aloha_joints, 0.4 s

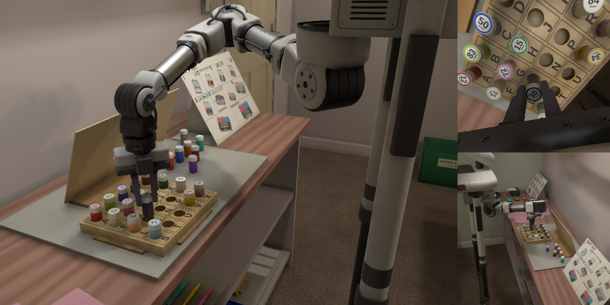R joints 45 104 -104 127 -87 71 -48, 607 102 92, 0 -1 -100, -79 -62 0, 25. Torso joints 673. Base. Camera 188 767 525, 29 -87 -39, -95 -31 -1
[0.791, 1.809, -1.808, 2.223, -1.520, 1.248, -0.839, 0.23, 0.673, 0.000, 0.000, 0.000]

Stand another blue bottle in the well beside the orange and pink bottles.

[0.782, 1.803, -1.815, 2.218, -1.530, 1.243, -0.834, 0.16, 0.673, 0.000, 0.000, 0.000]
